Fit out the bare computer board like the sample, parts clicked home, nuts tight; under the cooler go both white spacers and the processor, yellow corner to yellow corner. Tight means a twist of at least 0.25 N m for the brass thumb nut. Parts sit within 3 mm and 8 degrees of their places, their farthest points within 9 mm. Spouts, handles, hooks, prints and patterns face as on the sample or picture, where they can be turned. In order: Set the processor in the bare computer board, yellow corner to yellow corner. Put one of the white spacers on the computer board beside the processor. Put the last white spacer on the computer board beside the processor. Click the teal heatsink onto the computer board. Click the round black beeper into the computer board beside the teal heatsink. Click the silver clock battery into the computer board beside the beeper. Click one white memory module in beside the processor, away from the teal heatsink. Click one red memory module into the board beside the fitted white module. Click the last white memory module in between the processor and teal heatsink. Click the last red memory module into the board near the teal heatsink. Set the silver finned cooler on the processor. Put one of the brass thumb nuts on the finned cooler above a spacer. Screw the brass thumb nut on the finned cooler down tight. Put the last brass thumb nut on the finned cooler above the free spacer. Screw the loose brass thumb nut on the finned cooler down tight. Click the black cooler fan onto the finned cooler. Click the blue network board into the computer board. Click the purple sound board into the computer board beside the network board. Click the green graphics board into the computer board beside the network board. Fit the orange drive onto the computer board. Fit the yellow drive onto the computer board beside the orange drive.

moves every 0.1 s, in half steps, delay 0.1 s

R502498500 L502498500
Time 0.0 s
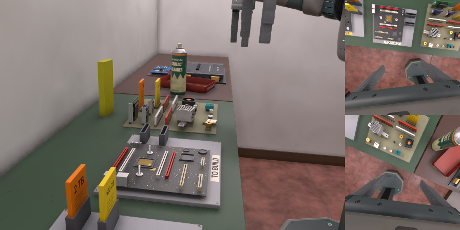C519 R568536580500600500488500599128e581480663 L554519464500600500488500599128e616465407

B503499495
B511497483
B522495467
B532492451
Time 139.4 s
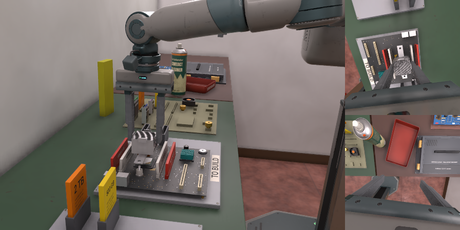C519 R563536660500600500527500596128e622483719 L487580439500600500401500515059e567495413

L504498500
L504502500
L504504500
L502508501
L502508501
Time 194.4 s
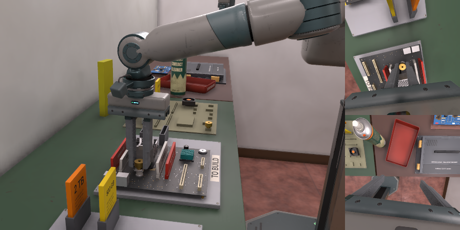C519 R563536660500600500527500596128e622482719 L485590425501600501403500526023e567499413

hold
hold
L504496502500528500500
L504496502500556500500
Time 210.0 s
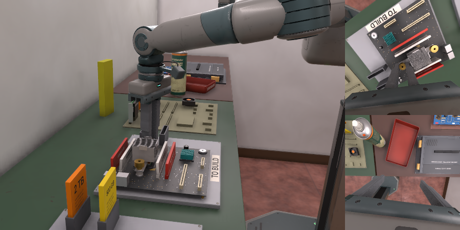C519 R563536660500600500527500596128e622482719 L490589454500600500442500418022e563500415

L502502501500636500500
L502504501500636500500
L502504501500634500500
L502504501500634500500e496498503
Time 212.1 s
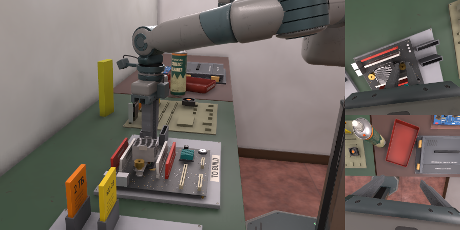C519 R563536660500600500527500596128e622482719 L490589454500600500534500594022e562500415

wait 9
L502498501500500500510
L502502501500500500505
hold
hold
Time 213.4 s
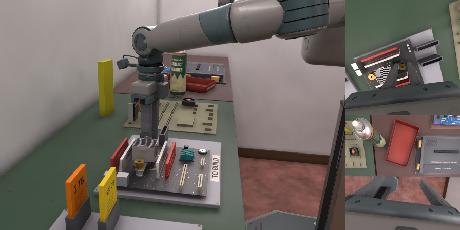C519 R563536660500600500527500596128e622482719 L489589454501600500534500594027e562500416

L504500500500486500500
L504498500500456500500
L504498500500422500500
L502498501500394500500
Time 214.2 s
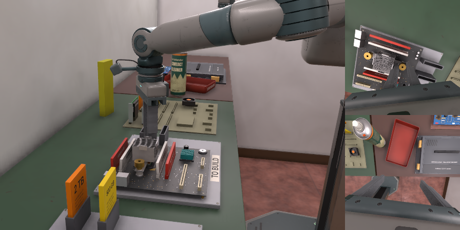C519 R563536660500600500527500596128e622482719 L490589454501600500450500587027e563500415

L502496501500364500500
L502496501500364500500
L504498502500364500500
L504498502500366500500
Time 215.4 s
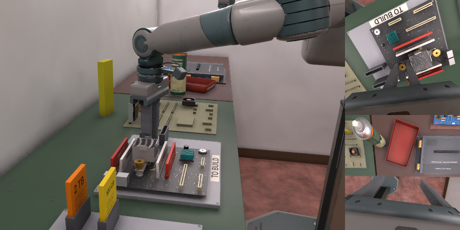C519 R563536660500600500527500596128e622482719 L490589454500600501471501404027e563501415

L502498501499364502500
L502498501500364500500
L502498501500364500500
L503498499500366500500e494496504
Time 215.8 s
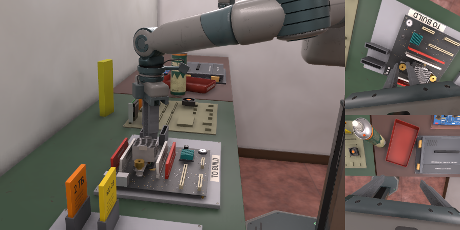C519 R563536660500600500527500596128e622482719 L489589454499600500557500418027e563501415

L504498500500364500500
L502496501500364500500
L504496502500364500500
L502498501500366500500
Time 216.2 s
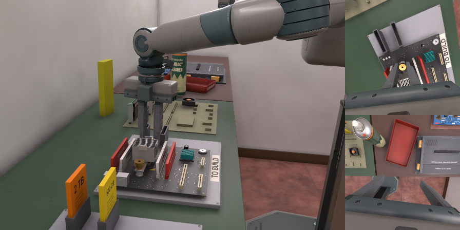C519 R563536660500600500527500596128e622482719 L490589454500600500599500484027e563500415

L502498501500372500500
L503498499500384500500
L504498500500410500500e494496504
L503496499500446500500
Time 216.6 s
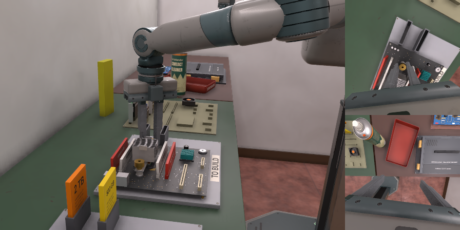C519 R563536660500600500527500596128e622482719 L490590454500600500584500555027e563501415

L502496501500476500500
hold
hold
hold
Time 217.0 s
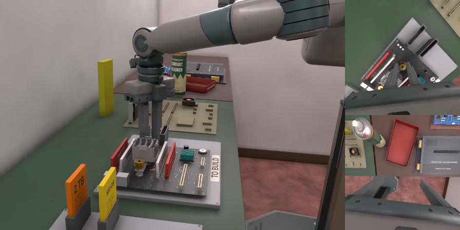C519 R563536660500600500527500596128e622482719 L490589454500600500573500568027e563500415

L502498501500500500473
hold
hold
hold
L502498501500514500500
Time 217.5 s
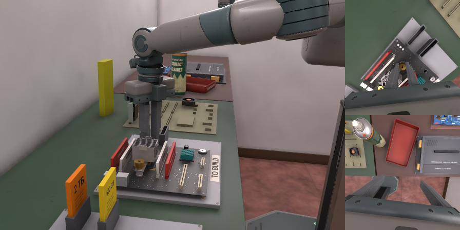C519 R563536660500600500527500596128e622482719 L490589454500600500573500568022e563500415

L502498501500544500500
L502498501500578500500
L502498501500608500500
L502498501500624500500
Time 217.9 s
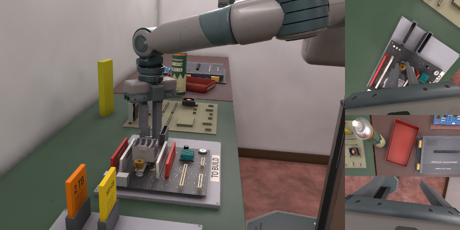C519 R563536660500600500527500596128e622482719 L490589454500600500593500536022e563500415

L502498501500632500500
L502498501500634500500e494496504
L502498501500636500500
L502498501500636500500
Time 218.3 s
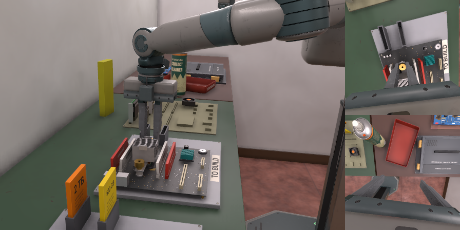C519 R563536660500600500527500596128e622482719 L490590454500600500595500468022e563501415

L502498501500636500500
L502498501500636500500
L502498501500636500500
L504498502500636500500e494496504
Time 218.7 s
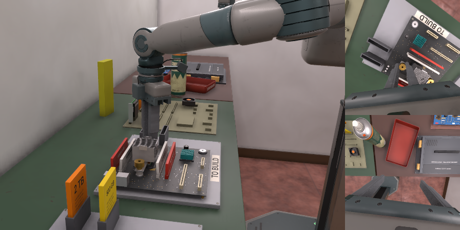C519 R563536660500600500527500596128e622482719 L490590454500600500533500406022e563501415

L504498502500634500500
L504498502500634500500
L504498502500636500500
L504498502500636500500
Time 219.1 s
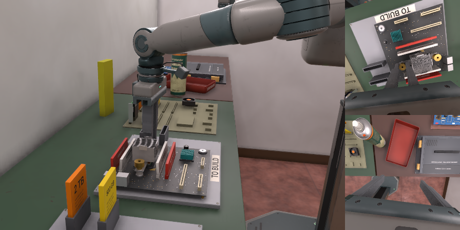C519 R563536660500600500527500596128e622482719 L490590454500600500465500406022e563500415

L504498502500636500500
L502498501500636500500e494494504
L502498501500636500500
L502498501500636500500
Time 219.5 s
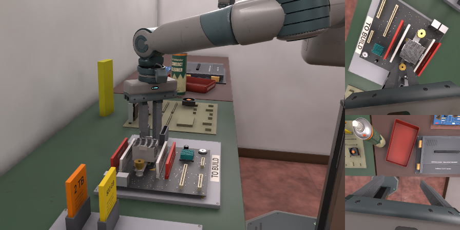C519 R563536660500600500527500596128e622482719 L490590454500600500404500471022e563500415

L502498501500636500500
L502498501500636500500
L502498501500636500500
L503498499500634500500
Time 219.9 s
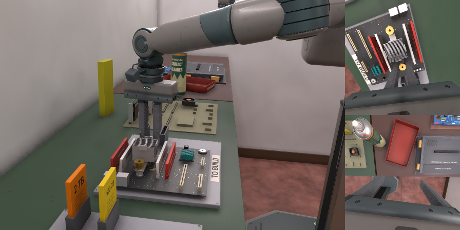C519 R563536660500600500527500596128e622482719 L490590454500600500408500540022e563500415

L503498499500634500500e494494504
L503498499500636500500
L502498501500636500500
L502498501500630500500
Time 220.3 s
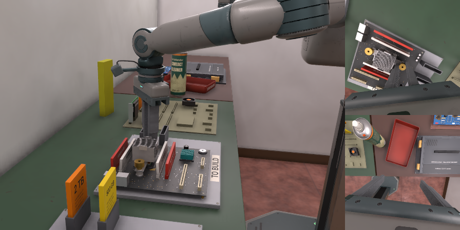C519 R563536660500600500527500596128e622482719 L490590454500600500475500597022e562500415

L502498501500616500500
L502498501500590500500
L502498501500554500500
hold
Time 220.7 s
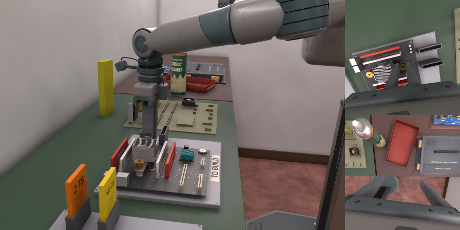C519 R563536660500600500527500596128e622482719 L490590454500600500529500596022e562500415

hold
hold
hold
L502498501500500500510
L502496501500500500505
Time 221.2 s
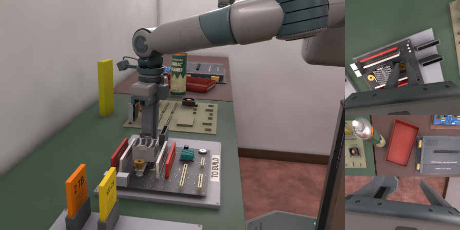C519 R563536660500600500527500596128e622482719 L490590454500600500534500594024e562500415

hold
hold
L504498500500486500500
L504498500500456500500
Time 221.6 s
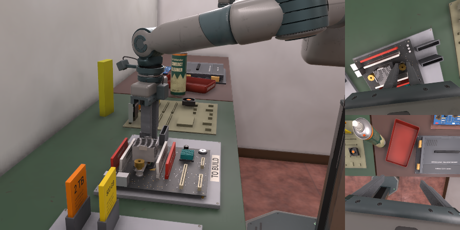C519 R563536660500600500527500596128e622482719 L490590454501600500533500595027e562500415

L504498500500422500500
L502498501500394500500e494496504
L502498501500376500500
L502498501500368500500
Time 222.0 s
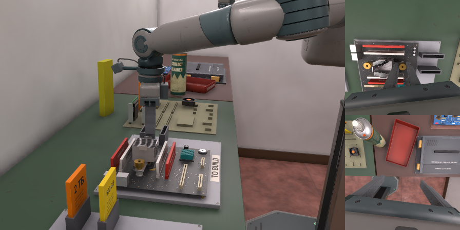C519 R563536660500600500527500596128e622482719 L490590454501600500478500598027e562500415

L502498501500366500500
L502498501500364500500
L502496501500364500500
L502498501500364500500e494496504
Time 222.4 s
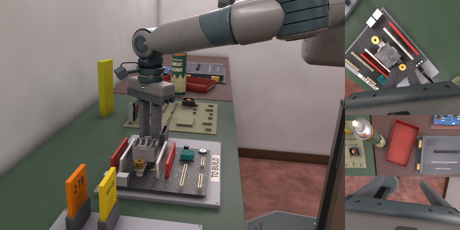C519 R563536660500600500527500596128e622482719 L490590454500600501415500552027e563500415

L502496501500364500500
L502496501500366500500
L502498501500366500500
L502498501500364500500
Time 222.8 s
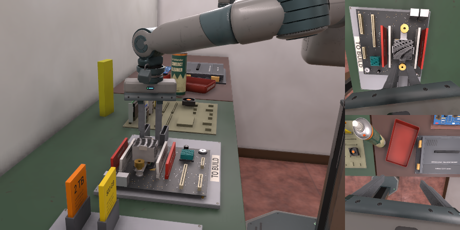C519 R563536660500600500527500596128e622482719 L490590454500600501403500475027e563500415

L502498501500364500500
L504498502500364500500
L504498502500364500500e494496504
L502498501500364500500
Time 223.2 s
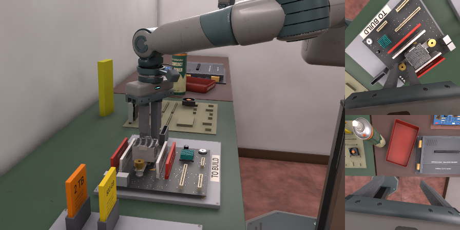C519 R563536660500600500527500596128e622482719 L490590454500600501452501412027e563501415

L502496501498364499500
L502496501498366499500
L502498501500366500500
L503498499499364502500
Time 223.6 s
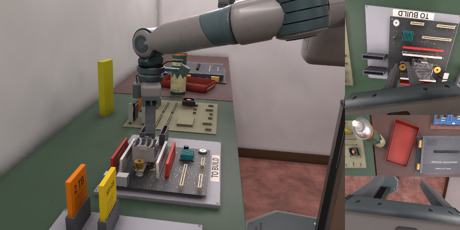C519 R563536660500600500527500596128e622482719 L490590454500600500520500402027e563500415

L503498499499364502500
L504498500500364500500e494496504
L503498499500364500500
L502496501500364500500
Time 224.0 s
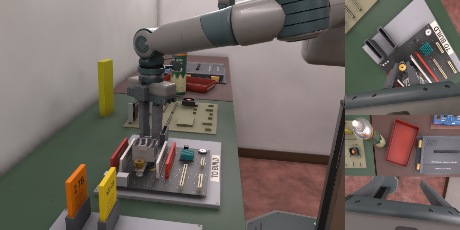C519 R563536660500600500527500596128e622482719 L490590454500600500590500456027e563500415

L502496501500364500500
L502496501500366500500
L502498501500372500500
L503498499498384499500
